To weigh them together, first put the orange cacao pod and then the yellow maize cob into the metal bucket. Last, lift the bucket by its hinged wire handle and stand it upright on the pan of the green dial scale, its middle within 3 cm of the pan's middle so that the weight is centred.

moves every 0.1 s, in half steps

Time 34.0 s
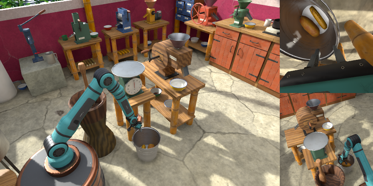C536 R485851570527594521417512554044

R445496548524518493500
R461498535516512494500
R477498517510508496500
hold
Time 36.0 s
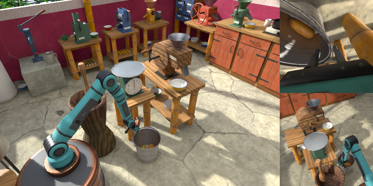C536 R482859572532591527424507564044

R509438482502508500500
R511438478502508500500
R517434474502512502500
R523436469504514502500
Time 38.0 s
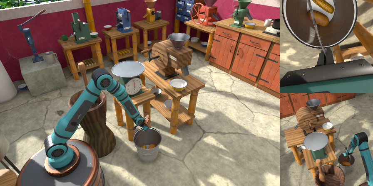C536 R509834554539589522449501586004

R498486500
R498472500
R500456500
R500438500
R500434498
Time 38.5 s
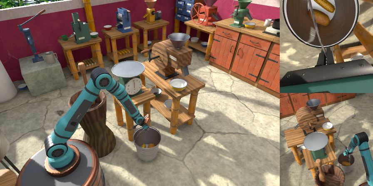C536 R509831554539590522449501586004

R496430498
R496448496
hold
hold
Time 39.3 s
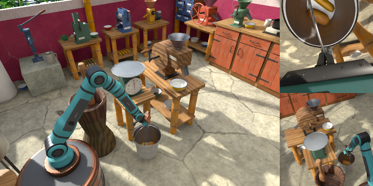C536 R509822554539589522449501586004

R498396500
R498384500
R498372498
R498360498
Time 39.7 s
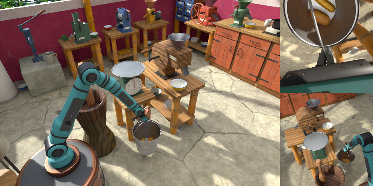C536 R509807554539589522449501586004

R498350498
R500342498
R500340498
R498340498
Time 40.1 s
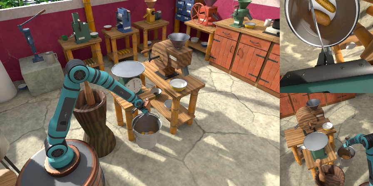C536 R509781554539590522449501586004

R498340498
R498340500
R498340500
R498340500
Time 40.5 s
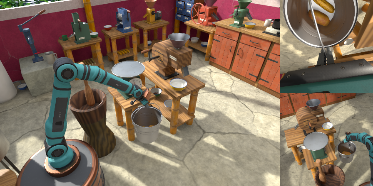C536 R509757554539590522449501586004

R498340498
R498340498
R498340498
R498340500
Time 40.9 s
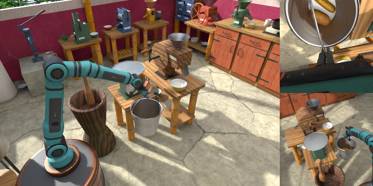C536 R509732554539590522448501586004

R498340500
R496340498
R496340498
R496340498
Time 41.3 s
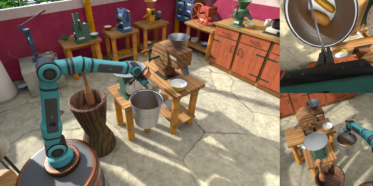C536 R509708554539590522448501586004

R498340498
R498342498
R498340498
R496340500
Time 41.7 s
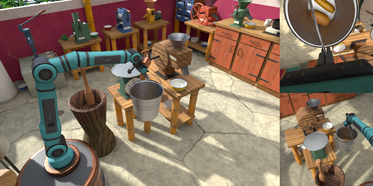C536 R509683554539590522448501586004

R494340504
R492342510
R489344518500498498500
R485346528500496498500
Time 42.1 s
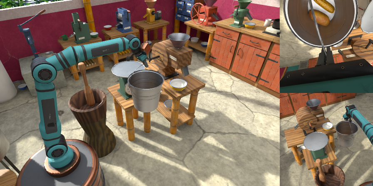C536 R509659555539590522448501586004

R479350539500494500500
R472356553502492500500
R466364569502490500500
R460378585502486500500
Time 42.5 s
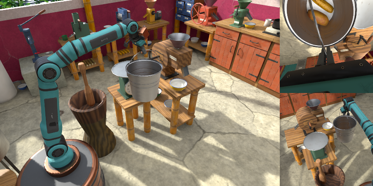C536 R505636563537590524445501583004

R453392599500486500500
R447410610500484500500
R444426620500482500500
R440444628502480500500
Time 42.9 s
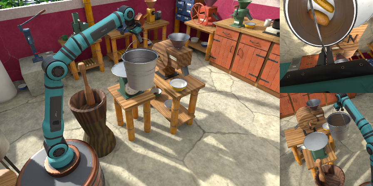C536 R499623578535590526439501579004

R440458632502480500500
R438472634502480500500
R438482634502482500500
R436490634502480500500
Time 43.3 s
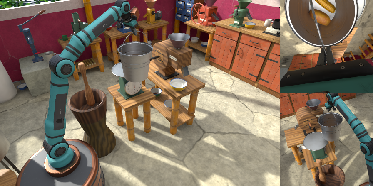C536 R490618600532590530430501572004

R436494634502480500500
R438496628502480500500
R442498620502482498500
R449498609502484498500
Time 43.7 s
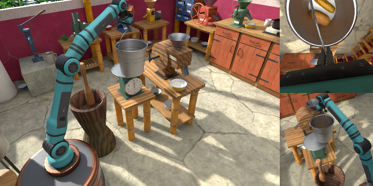C536 R480618623528590533423501564004

R453494597502486498500
R458494585502488500500
R464494573502490500500
R468494561502492500500
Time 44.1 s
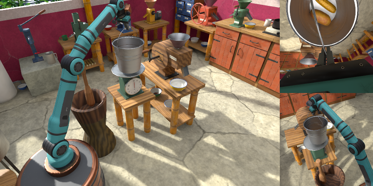C536 R473620639526589536418501557004

R475492549500492500500
R479492535
R483492524500496500500
R490490512
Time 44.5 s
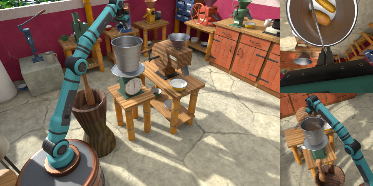C536 R469620648524590537416501554004

R492488504502498498500
R494488498
hold
hold
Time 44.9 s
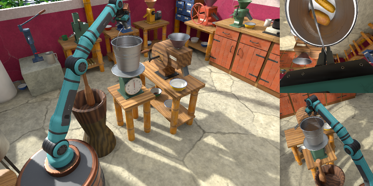C536 R469620649525589538415501553004

hold
hold
hold
hold
